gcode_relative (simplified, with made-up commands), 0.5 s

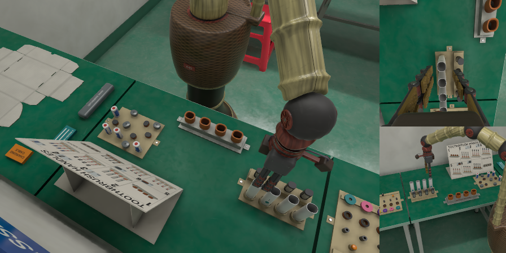R 599 477 192, -1 0 -100, -100 -6 1, 45. Base. Camera 895 424 787, -47 -29 -84, -50 86 -2

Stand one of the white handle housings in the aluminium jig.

G91 G1 X3.2 Y-4.3 Z-38.1
